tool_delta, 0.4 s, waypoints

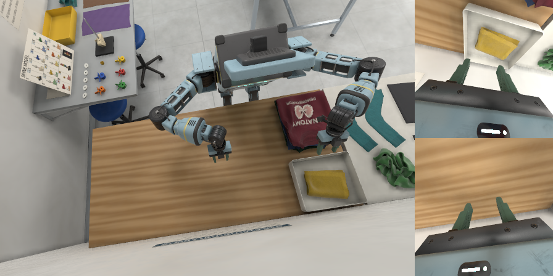R -22 1087 251, 4 95 -30, 98 1 17, 54. L 470 990 259, 6 90 -42, 99 0 15, 60. Base. Camera 1270, -8 94 32, 100 9 0

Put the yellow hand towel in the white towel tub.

R500500500 L508502482500500500500 B500500500
